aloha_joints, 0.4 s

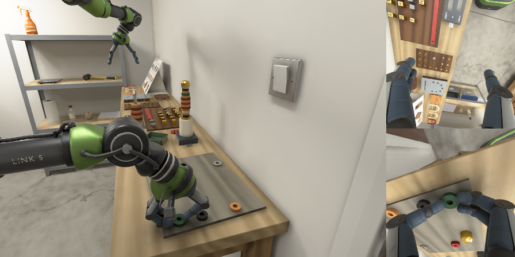R joints 4 -7 98 -6 -46 -159, 506 -239 13, 11 11 -99, -94 33 -7, 20, tips 0 -19 128, 12 19 130, -12 18 130. L joints 43 75 11 -29 -115 -48, 532 707 297, 0 0 -100, -100 0 0, 126, tips 0 75 145, 12 -74 147, -12 -74 147. Torso joints 780. Base. Camera 385 -601 383, 37 86 -36, 92 -40 0
[0.749, 1.317, 0.185, -0.502, -2.002, -0.845, 1.00, 0.000, 0.075, 0.145, 0.012, -0.074, 0.147, -0.012, -0.074, 0.147, 0.066, -0.128, 1.704, -0.107, -0.800, -2.782, 0.16, 0.000, -0.019, 0.128, 0.012, 0.019, 0.130, -0.012, 0.018, 0.130, 0.780, 0.000, 0.000, 0.000]

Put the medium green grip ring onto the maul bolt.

[0.750, 1.316, 0.187, -0.502, -2.002, -0.846, 1.00, 0.000, 0.075, 0.145, 0.012, -0.074, 0.147, -0.012, -0.074, 0.147, 0.014, -0.135, 1.819, -0.133, -0.912, -2.749, 0.04, 0.000, -0.012, 0.126, 0.012, 0.012, 0.129, -0.012, 0.012, 0.129, 0.780, 0.000, 0.000, 0.000]
